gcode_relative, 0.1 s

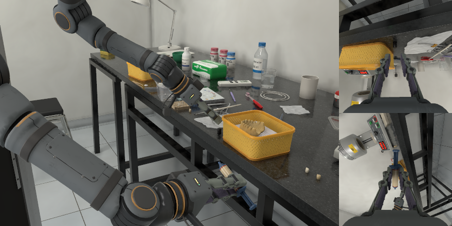R 503 33 70, 56 80 -21, -44 8 -90, 16. L 387 416 62, 61 36 -70, -51 86 0, 27. Camera 566 -538 440, -30 88 -36, 95 32 -1

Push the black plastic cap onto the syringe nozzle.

T1 G91 G1 X0.0 Y0.0 Z0.0 A0.0 B0.0 C0.0 S0.0
T2 G91 G1 X2.2 Y0.8 Z-8.3
